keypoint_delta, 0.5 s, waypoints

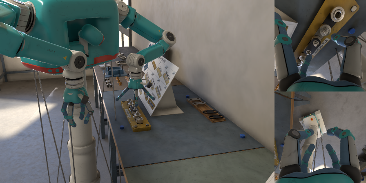R -212 395 804, -1 100 0, -98 -1 21, 44, tips 0 -29 123, 29 0 123, 0 29 123, -29 0 123. L -10 491 1216, 0 100 0, 8 0 -100, 68, tips 0 41 123, 93 0 111, 0 -41 123, -96 0 109. Base. Camera 597, 0 34 94, 100 1 0

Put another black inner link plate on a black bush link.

R498500500t500500500i499500500m500500500r500500500 L499500499500500495500500504t500501499i503500497m500499500r499500499 B499507394
